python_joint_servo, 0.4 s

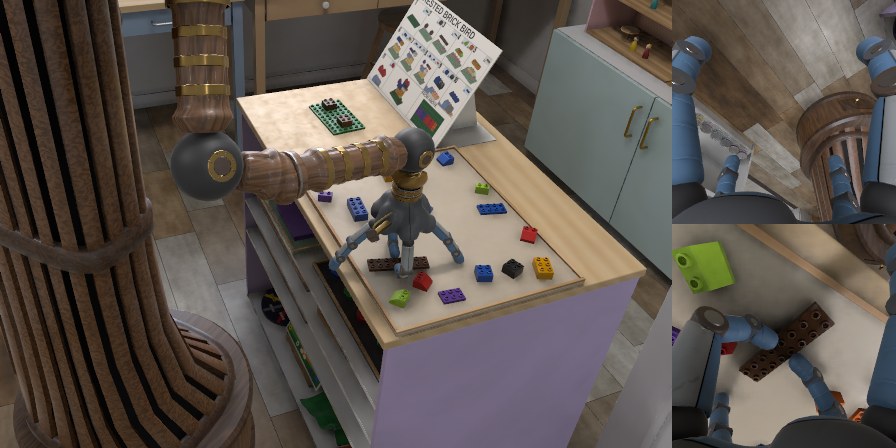R joints -24 -35 53 104 27 -82 -63, 230 -572 792, 0 0 -100, 82 57 0, 25, tips 0 -23 162, 131 0 168, 0 22 161, -133 0 167. L joints -32 24 105 68 -26 -64 85, 429 492 641, 0 0 -100, 85 -53 0, 195, tips 0 110 179, 110 0 179, 0 -110 179, -110 0 179. Torso joints 572. Base. Camera -848 -930 1787, 71 33 -62, 46 -89 5
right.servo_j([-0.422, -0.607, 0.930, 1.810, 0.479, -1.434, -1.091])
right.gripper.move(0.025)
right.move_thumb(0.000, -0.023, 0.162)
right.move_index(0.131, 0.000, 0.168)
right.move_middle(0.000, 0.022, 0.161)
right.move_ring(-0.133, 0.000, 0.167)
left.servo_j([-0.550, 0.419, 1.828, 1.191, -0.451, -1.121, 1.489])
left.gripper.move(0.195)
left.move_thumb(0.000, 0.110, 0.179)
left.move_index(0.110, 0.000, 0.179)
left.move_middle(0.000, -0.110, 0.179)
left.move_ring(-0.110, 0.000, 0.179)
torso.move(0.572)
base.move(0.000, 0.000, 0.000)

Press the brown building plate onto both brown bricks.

right.servo_j([-0.419, -0.603, 0.929, 1.872, 0.473, -1.493, -1.052])
right.gripper.move(0.010)
right.move_thumb(0.000, -0.008, 0.151)
right.move_index(0.119, 0.000, 0.175)
right.move_middle(0.000, 0.000, 0.144)
right.move_ring(-0.120, 0.000, 0.175)
